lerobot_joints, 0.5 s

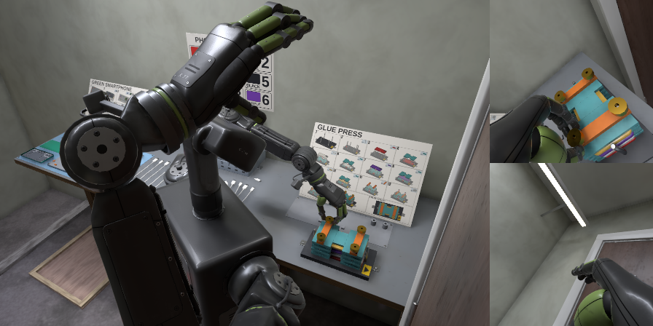R joints 51 140 52 91 -55 74 -140, 55 -199 770, 91 15 -39, 39 4 92, 96, tips 15 -12 123, 21 106 124, 4 106 125, -13 107 122, -28 104 102. L joints 99 45 -109 109 89 -39 5, 462 89 107, 0 0 -100, -50 87 0, 20, tips 17 -29 124, 24 -65 126, 5 -62 125, -10 -43 56, -22 -41 51. Torso joints 443. Base. Camera -173 -555 920, 38 74 -55, 87 -49 -4
{"right_j1.pos": 51.2, "right_j2.pos": 139.6, "right_j3.pos": 51.5, "right_j4.pos": 90.9, "right_j5.pos": -55.3, "right_j6.pos": 73.6, "right_j7.pos": -139.8, "right_grip.pos": 100, "right_thumb_x.pos": 15.0, "right_thumb_y.pos": -12.0, "right_thumb_z.pos": 123.1, "right_index_x.pos": 21.1, "right_index_y.pos": 105.7, "right_index_z.pos": 124.2, "right_middle_x.pos": 4.0, "right_middle_y.pos": 106.3, "right_middle_z.pos": 125.3, "right_ring_x.pos": -12.5, "right_ring_y.pos": 106.7, "right_ring_z.pos": 121.6, "right_little_x.pos": -28.1, "right_little_y.pos": 104.4, "right_little_z.pos": 102.2, "left_j1.pos": 98.8, "left_j2.pos": 45.3, "left_j3.pos": -108.6, "left_j4.pos": 109.5, "left_j5.pos": 88.6, "left_j6.pos": -39.3, "left_j7.pos": 4.8, "left_grip.pos": 21, "left_thumb_x.pos": 16.6, "left_thumb_y.pos": -29.1, "left_thumb_z.pos": 124.3, "left_index_x.pos": 24.1, "left_index_y.pos": -65.4, "left_index_z.pos": 125.6, "left_middle_x.pos": 5.0, "left_middle_y.pos": -62.4, "left_middle_z.pos": 124.6, "left_ring_x.pos": -10.3, "left_ring_y.pos": -43.1, "left_ring_z.pos": 56.2, "left_little_x.pos": -22.0, "left_little_y.pos": -41.4, "left_little_z.pos": 51.0, "t1.pos": 443.0, "forward.pos": 0.0, "left.pos": 0.0, "turn_left.pos": 0.0}

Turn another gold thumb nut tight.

{"right_j1.pos": 51.2, "right_j2.pos": 139.6, "right_j3.pos": 51.5, "right_j4.pos": 90.9, "right_j5.pos": -55.3, "right_j6.pos": 73.6, "right_j7.pos": -139.8, "right_grip.pos": 100, "right_thumb_x.pos": 14.9, "right_thumb_y.pos": -12.0, "right_thumb_z.pos": 123.1, "right_index_x.pos": 21.1, "right_index_y.pos": 105.6, "right_index_z.pos": 124.3, "right_middle_x.pos": 3.9, "right_middle_y.pos": 106.3, "right_middle_z.pos": 125.3, "right_ring_x.pos": -12.6, "right_ring_y.pos": 106.7, "right_ring_z.pos": 121.6, "right_little_x.pos": -28.2, "right_little_y.pos": 104.3, "right_little_z.pos": 102.2, "left_j1.pos": 98.7, "left_j2.pos": 45.2, "left_j3.pos": -108.5, "left_j4.pos": 109.4, "left_j5.pos": 89.1, "left_j6.pos": -39.5, "left_j7.pos": 4.2, "left_grip.pos": 40, "left_thumb_x.pos": 14.9, "left_thumb_y.pos": -20.4, "left_thumb_z.pos": 124.3, "left_index_x.pos": 24.2, "left_index_y.pos": -72.6, "left_index_z.pos": 125.4, "left_middle_x.pos": 6.1, "left_middle_y.pos": -72.4, "left_middle_z.pos": 124.8, "left_ring_x.pos": -10.3, "left_ring_y.pos": -42.0, "left_ring_z.pos": 60.8, "left_little_x.pos": -21.0, "left_little_y.pos": -39.4, "left_little_z.pos": 56.0, "t1.pos": 443.0, "forward.pos": 0.0, "left.pos": 0.1, "turn_left.pos": 0.0}
